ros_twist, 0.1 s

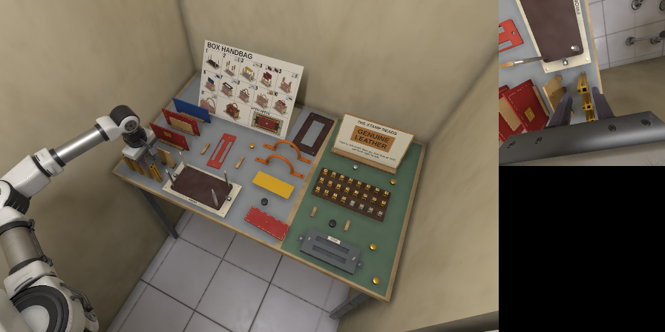R 673 331 130, 1 0 -100, -98 -21 -1, 38. Base. Camera 451 -348 1007, 40 37 -84, 63 -78 -4

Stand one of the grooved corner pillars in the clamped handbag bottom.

twist: {linear: {x: 0.003, y: 0.006, z: -0.106}, angular: {x: 0.00, y: 0.00, z: 0.00}}
gripper: {position: 0.038}
cmd_vel: {linear: {x: 0.000, y: 0.000}, angular: {z: 0.00}}
